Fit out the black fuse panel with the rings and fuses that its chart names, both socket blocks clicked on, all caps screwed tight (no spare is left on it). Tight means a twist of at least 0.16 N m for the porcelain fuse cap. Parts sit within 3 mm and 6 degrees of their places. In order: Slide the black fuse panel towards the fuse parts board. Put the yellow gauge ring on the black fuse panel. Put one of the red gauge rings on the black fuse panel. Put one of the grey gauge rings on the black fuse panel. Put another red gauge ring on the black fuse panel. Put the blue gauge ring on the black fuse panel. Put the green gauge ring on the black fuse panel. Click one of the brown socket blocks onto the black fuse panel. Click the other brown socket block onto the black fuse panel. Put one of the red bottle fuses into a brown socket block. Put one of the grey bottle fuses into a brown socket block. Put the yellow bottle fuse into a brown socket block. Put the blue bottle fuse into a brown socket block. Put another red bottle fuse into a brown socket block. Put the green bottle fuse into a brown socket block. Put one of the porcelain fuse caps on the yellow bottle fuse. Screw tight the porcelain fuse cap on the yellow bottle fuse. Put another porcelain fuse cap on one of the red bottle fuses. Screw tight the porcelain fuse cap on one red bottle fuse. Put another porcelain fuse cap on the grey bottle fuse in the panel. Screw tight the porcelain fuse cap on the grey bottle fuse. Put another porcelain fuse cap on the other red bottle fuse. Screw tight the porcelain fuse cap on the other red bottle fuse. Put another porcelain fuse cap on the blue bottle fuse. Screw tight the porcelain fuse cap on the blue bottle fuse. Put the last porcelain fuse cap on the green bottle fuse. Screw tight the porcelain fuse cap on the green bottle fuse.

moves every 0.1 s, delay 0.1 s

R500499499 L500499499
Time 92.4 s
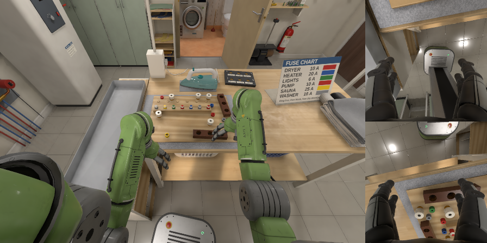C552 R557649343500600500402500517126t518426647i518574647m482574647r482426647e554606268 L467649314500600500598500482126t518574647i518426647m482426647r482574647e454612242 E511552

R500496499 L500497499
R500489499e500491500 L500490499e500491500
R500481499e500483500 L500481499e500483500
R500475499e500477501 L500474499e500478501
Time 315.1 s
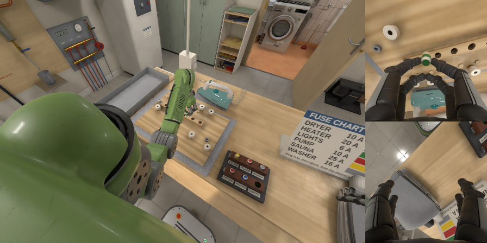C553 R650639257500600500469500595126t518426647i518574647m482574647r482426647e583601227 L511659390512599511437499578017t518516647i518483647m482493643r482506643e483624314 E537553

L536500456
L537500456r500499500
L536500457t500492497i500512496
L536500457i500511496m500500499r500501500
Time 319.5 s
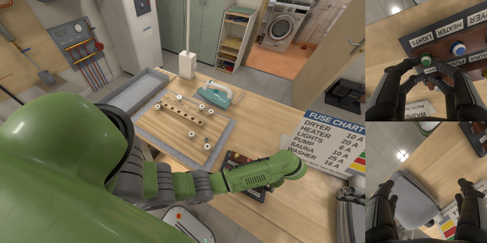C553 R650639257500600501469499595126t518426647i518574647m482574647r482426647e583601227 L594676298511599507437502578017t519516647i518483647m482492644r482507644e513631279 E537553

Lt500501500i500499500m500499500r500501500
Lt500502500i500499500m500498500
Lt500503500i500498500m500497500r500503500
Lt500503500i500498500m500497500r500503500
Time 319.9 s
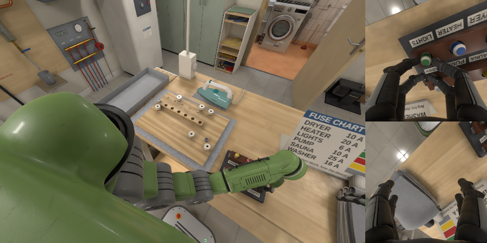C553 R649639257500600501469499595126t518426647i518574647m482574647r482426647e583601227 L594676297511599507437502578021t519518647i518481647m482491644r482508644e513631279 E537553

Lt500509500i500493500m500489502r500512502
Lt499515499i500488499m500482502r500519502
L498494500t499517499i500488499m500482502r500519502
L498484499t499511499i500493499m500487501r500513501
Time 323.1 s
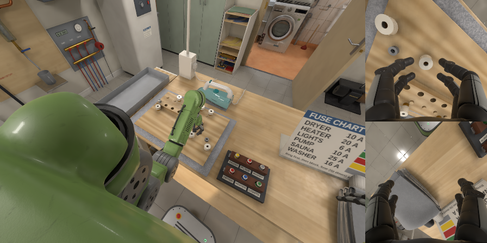C553 R650639257500600500469499595126t518426647i518574647m482574647r482426647e583602227 L514672364500600500400500498049t518533646i518467647m482468646r482533646e482634298 E537553

L499520499t500489500i500512500m500511500r500489500
L499513500t500489500i500512500m500511500r500489500
L499506499t500489500i500511500m500511500r500489500
L499502499t500499500i500504499m500503499r500497499
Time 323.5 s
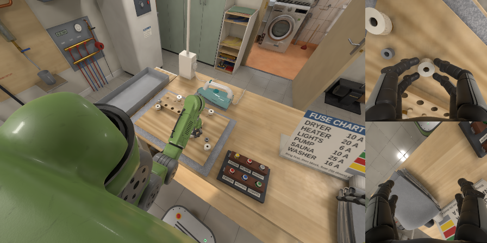C553 R650639257500600500469500595126t518426647i518574647m482574647r482426647e583601227 L514680364500600500400500498025t518521646i518480647m482480646r482521646e482637297 E537553

Lt500494498i500510496m500510497r500490497
Lt500492497i500514494m500513495r500487495
Lt500495499i500507498m500506498r500493498
L499497499t500496499i500508498m500506498r500493498
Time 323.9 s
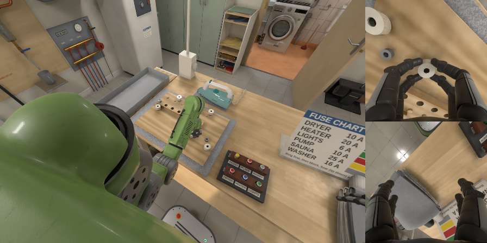C553 R650639257500600500469499595126t518426647i518574647m482574647r482426647e583602227 L514680364500600500400500498015t518516645i518485645m482487645r482515645e482637297 E537553

L499488499500499500500t500495498i500510497m500507498r500491497
L501476498500497500500t500494497i500511496m500509497r500489496
L510465494500491500500
L520461488500486500500t500493497i500512495m500510496r500488495
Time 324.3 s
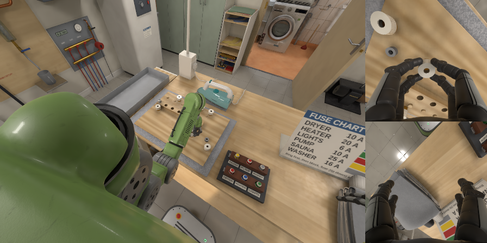C553 R650639257500600500469500595126t518426647i518574647m482574647r482426647e583601227 L514674364500600500400500495014t518516645i518486645m482487645r482515645e482636297 E537553

L533472480500483500500t500492497i500514494m500511495r500486494
L542485474499481500500t500491496i500516493m500513494r500484493
L546495471499480500500t500491497
L548498471500479500500t500490497i500517494m500514495r500484494
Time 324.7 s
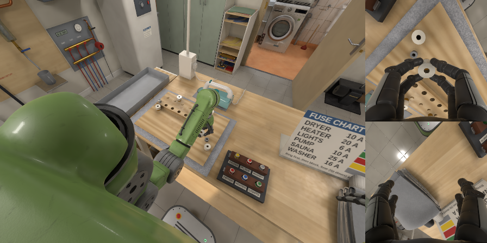C553 R650639257500600500469500595126t518426647i518574647m482574647r482426647e583602227 L529664356499600500405499470013t519515645i518486645m482488644r482515645e487630297 E537553

L548499471500479499500
L547499471500480499500t499490496i500517493r500483493
L547499471500480499500t499489496i500518492m500515494r500482493
L547499471500480499500
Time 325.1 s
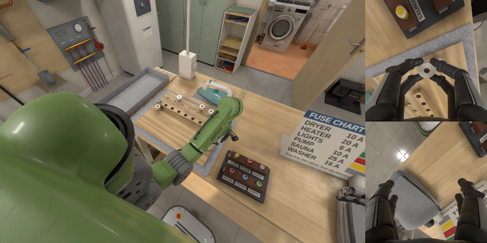C553 R650639257500600500469500595126t518426647i518574647m482574647r482426647e583601227 L549664344499600500417499444012t519515645i518487646m482488645r482514645e495629295 E537553

L546499471499481499500
L545500472499482499500
L537503477500485499500
L527505483500489499500
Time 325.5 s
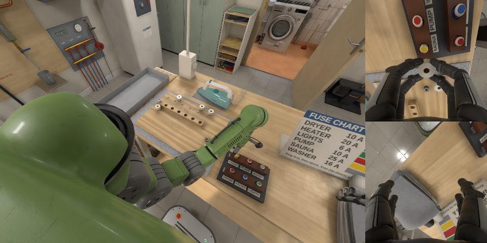C553 R650639257500600500469500595126t518426647i518574647m482574647r482426647e583602227 L568665333499600500435499424012t519514645i518487646m482488645r482514645e506629295 E537553

L513503491
L503500497
Le495488497
L497499500500500499500
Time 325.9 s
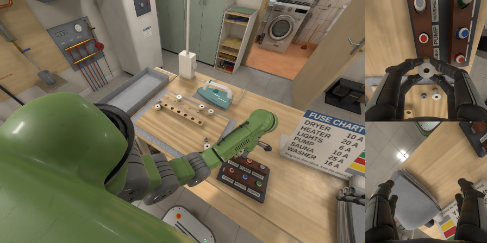C553 R649639257500600501469499595126t518426647i518574647m482574647r482426647e582601227 L573666330499600500440499420012t519514645i518487646m482488645r482514645e511629294 E537553

hold
L499500499
L499504500
L498508500
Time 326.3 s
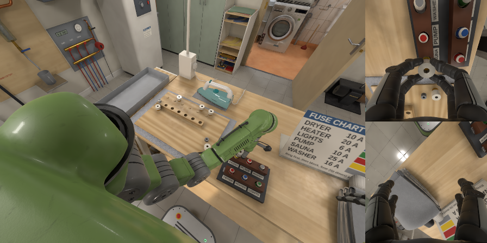C553 R650639257500600501469499595126t518426647i518574647m482574647r482426647e583602227 L574666330500600500440499420012t519514645i518487646m482488645r482514645e510629294 E537553

L497511500
L497511500
L498508500
L498504500
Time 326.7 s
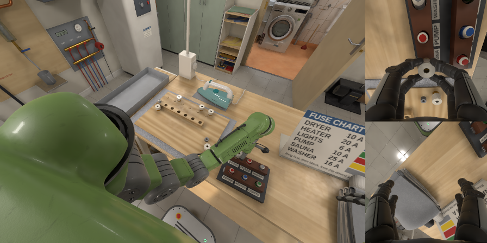C553 R650639257500600501469499595126t518426647i518574647m482574647r482426647e583601227 L573671330500600500440499420012t519514645i518487646m482488645r482514645e509631293 E537553

L499502500
L499502499
L498502499
L498503500
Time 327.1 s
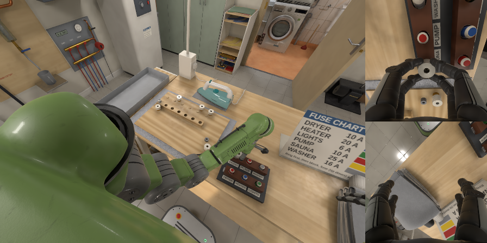C553 R650639257500600501469499595126t518426647i518574647m482574647r482426647e583602227 L573672330500600500440500420012t519514645i518487646m482488645r482514645e509631293 E537553

hold
hold
L499501500500521500500
L499501500500543500500
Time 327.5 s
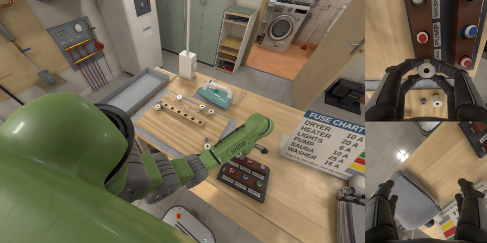C553 R650639257500600501469499595126t518426647i518574647m482574647r482426647e583602227 L573673330500600500439500421011t519514645i518487645m482488645r482514645e509632293 E537553

L499501500500555500500
L499501500500556500500
L498501500500556499500
L498501500500556499500
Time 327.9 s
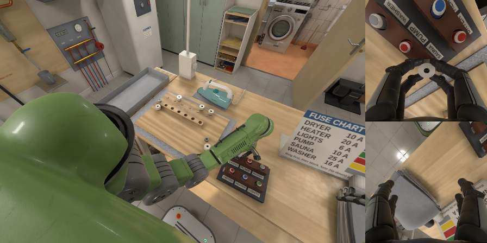C553 R650639257500600501469499595126t518426647i518574647m482574647r482426647e583602227 L574673330500600500401499484011t519514645i518487645m482488645r482514645e509631293 E537553

L498501500501555500500
L498501500501556500500i501518492m501515494r501483493
L498501501500556500500i501518492m501515494r501483493
L498501501500556500500i501518492m501515493r501483493
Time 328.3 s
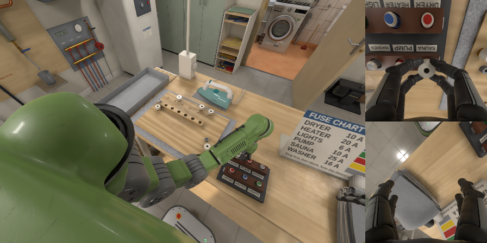C553 R650639257500600501469499595126t518426647i518574647m482574647r482426647e583602227 L573673330500600500418500558011t519514645i518487645m482488645r482514645e508630293 E537553

L498501501500556500500i501518492m501515493r501483493
L499501501500556500500i501518492m501515493r501483493
L499501501500556500500i501518492m501515493r501483493
L499501501500556500500i501518492m501515493r501483493
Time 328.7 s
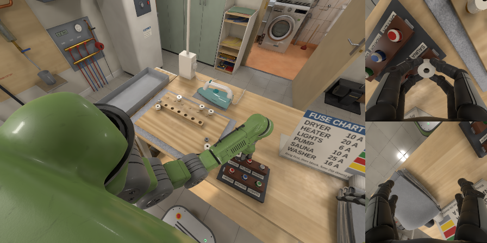C553 R650639258500600501469499595126t518426647i518574647m482574647r482426647e583602227 L573673330500600500483500598011t519514645i518487646m482488645r482514645e508629293 E537553

L499501501500556499500t499490496i502518492m502515493r502484493
L499501501500556499500i502518492m502515493r502484493
L499501501501556499500i502518492m502515493r502484493
L499501501501555500500t499491496i502518492m502515493r502484493
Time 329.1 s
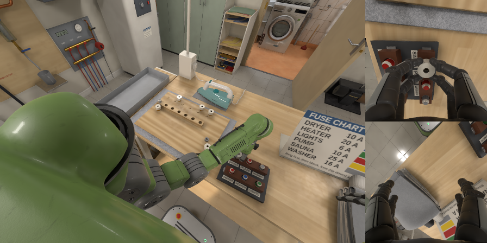C553 R650639258500600501469499595126t518426647i518574647m482574647r482426647e583602227 L574673330500600500557500582011t519514645i518486646m482488645r482513645e508627293 E537553

L499501501500556500500i502518492m502515493r502484493
L499501501500556500500i502518492m502515493r502484493
L499501501500556499500i502518492m502516493r502484493
L499501501500556499500i502519491m502516493r502484493
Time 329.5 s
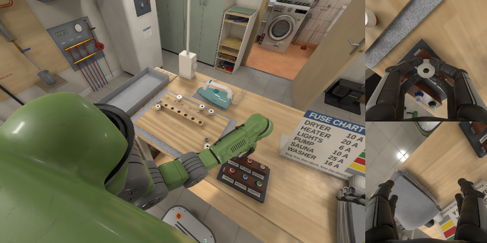C553 R650639258500600501469499595126t518426647i518574647m482574647r482426647e583602227 L573673330500600500598500519011t519513645i518486646m482487645r482513645e508625292 E537553

L499501501500556500500i502519491m502516493r502484493
L499501501501555500500i502519491m502516493r502484493
L499501501500556499500i502519492m502516493r502484493
L499501501500556499500i502519492m502516493r502484493
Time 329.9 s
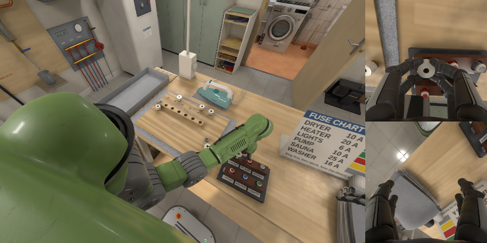C553 R650639258500600501469499595126t518426647i518574647m482574647r482426647e583602227 L573673330500600500583500444011t519514645i518487645m482488645r482513645e507622292 E537553

L500501501500556500500i502519492m502516493r502484493
L500501500500552500500t499490496i502518492m502516493r502484493
L500501500500534500500i502518492m502516493r502484493
L499501500500515500500i502518492m502516493r502483493
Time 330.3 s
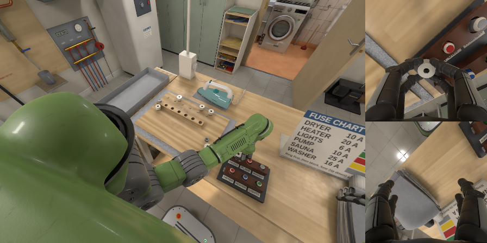C553 R650639257500600501469499595126t518426647i518574647m482574647r482426647e583602227 L574673330500600500524500403011t519514645i518487645m482488645r482514645e507620292 E537553

Li502518492m502516493r502484493
Li502518492m502516493r502483493
Lt499493497i502514494m502512495r502487495
L499500500t500498499i501505498m501504498r501496498
Lt500501500i500499500m500499500r500501500
Lt500501500i500499500m500499500r500501500
Lt500501500i500499500m500498500r500501500
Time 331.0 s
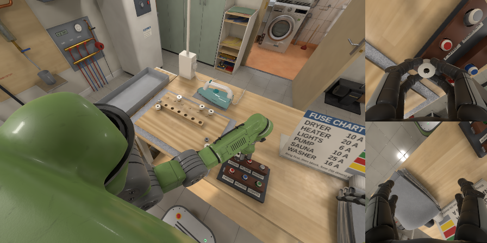C553 R650639257500600501469499595126t518426647i518574647m482574647r482426647e583602227 L573673330500600500518500402015t519516645i518485646m482486645r482516645e507619292 E537553

Lt500502500i500498500m500498500r500502500
L499500500500496500500t500506500i500494500m500492500r500506500
L499500500500477500500t499509501i500491500m500489501r500509501
L500499500500456500500t499508501i500491500m500489501r500509501
L499499500500445500500t500503501i500496501m500495501r500504501
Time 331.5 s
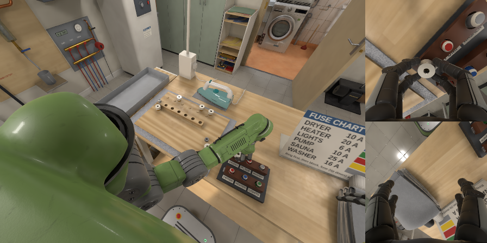C553 R650639257500600501469499595126t518426647i518574647m482574647r482426647e583601227 L573674330500600499530500405026t519522646i518479646m482480645r482521646e507620292 E537553

L498499499500443500500m500499501
L498499499500442500500
L499499500501442500500
L499500500500443500500
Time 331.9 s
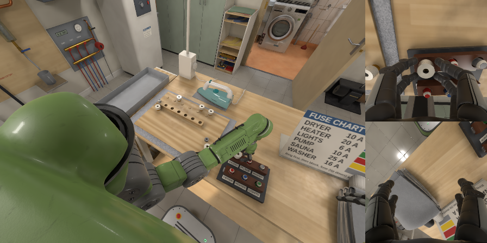C553 R650639257500600501469499595126t518426647i518574647m482574647r482426647e583601227 L573673330500600499589500455034t519525647i518475647m482475647r482525646e507623292 E537553

L498500499500443500500
L498499500500442500500
L499499500500442500500
L499499500500442500500
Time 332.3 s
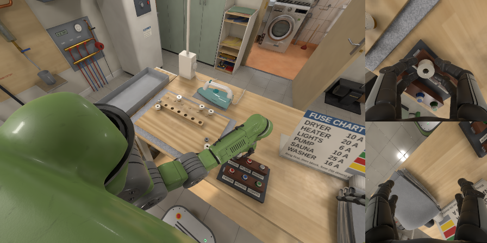C553 R650639257500600501469499595126t518426647i518574647m482574647r482426647e583601227 L573673330500600500594500534033t519525647i518475647m482475647r482525646e507625292 E537553

L499499500500442500500
L498500500500443500500
L498500499500443500500
L499499500500442500500
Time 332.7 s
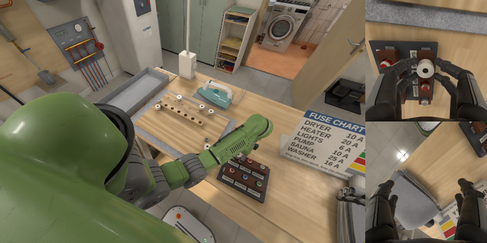C553 R650639257500600501469499595126t518426647i518574647m482574647r482426647e583601227 L573673330500600500539499592033t519525647i518475647m482475647r482525646e507627292 E537553

L499499500499442500500
L499500500499442500500
L498500500500443500500
L498499500500443500500
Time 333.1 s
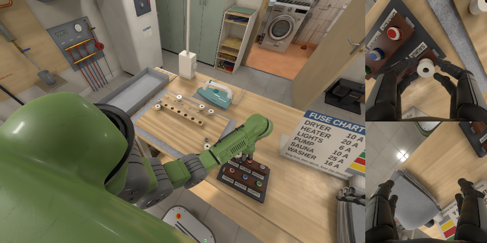C553 R650639257500600501469499595126t518426647i518574647m482574647r482426647e583601227 L573673330500600500460500591033t519525647i518475647m482475647r482525646e508629292 E537553

L498499499500442500500
L499499499500442500500
L499499500500442500500
L498499500500443500500
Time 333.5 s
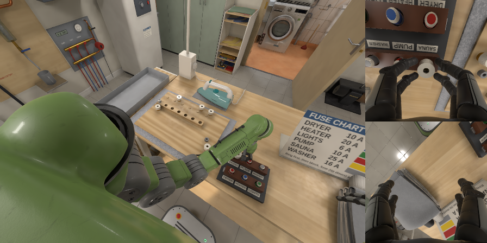C553 R650639257500600501469499595126t518426647i518574647m482574647r482426647e583601227 L573673330500600501406500533033t519525647i518475647m482475647r482525646e508630292 E537553

L498499500500443500500
L499500500500443500500
L499500500500442500500
L499499500500442500500
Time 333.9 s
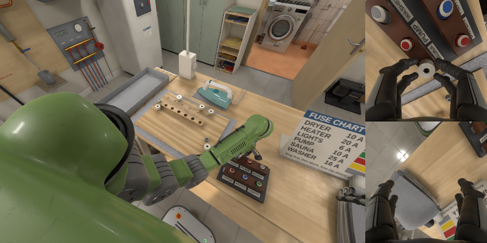C553 R650639257500600501469499595126t518426647i518574647m482574647r482426647e583602227 L573674330499600500411500454033t519525647i518475647m482475647r482525646e509631293 E537553

L498499499500446499500
L498499500500465499500
hold
hold
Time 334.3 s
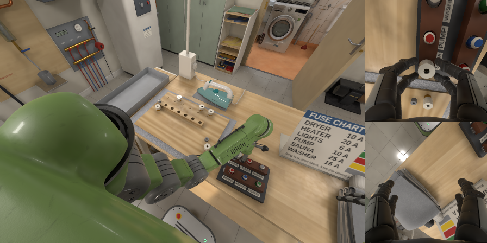C553 R650639257500600501469499595126t518426647i518574647m482574647r482426647e583602227 L573673330500600500462500408033t519525647i518475647m482475647r482525646e509632293 E537553

L498499499500500500500
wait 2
Lt500497500i500503500m500503500r500498500
L498499499t500491500i500509500m500505500r500492500
Lt500495500i500505500m500505500r500490500
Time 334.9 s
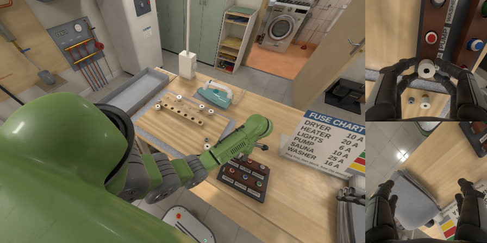C553 R650639257500600501469499595126t518426647i518574647m482574647r482426647e583601227 L573673330500600500464500407033t519525647i518475647m482475647r482525646e509632293 E537553

Lt500495500i500505500m500505500r500495500
Lt500496500i500504500m500505500r500496500
Lt500499499i500502499m500501499r500498499
Lt500495498i500508497m500507497r500491497
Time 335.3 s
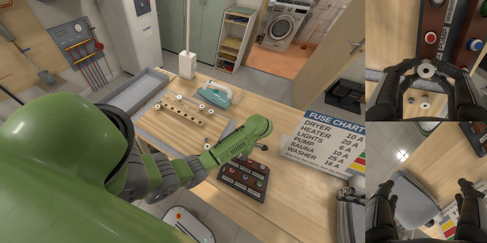C553 R650639257500600501469499595126t518426647i518574647m482574647r482426647e583601227 L573673330500600500464500407018t519517647i518482647m482482647r482517647e509632293 E537553

L499499500500504500500t500491496i500514494m500513495r500486494
L499499500500523500500r500487495
L499499500500544500500t500492497i500513495m500511496r500487495
L499498500500555499500
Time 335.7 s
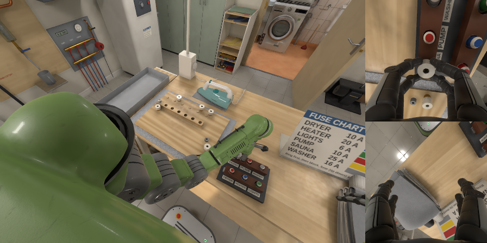C553 R650639257500600500469499595126t518426647i518574647m482574647r482426647e583601227 L573674330500600500453500412013t519514646i518485645m482486645r482514646e509632293 E537553

L498498500500558499500t499491497i500514495m500512496r500485495
L498499500500558500500t499490496i500516494m500514494r500484493
L499499500500558500500t499489495i500518492m500516493r500482492
L499499500500558500500i500517493r500483493
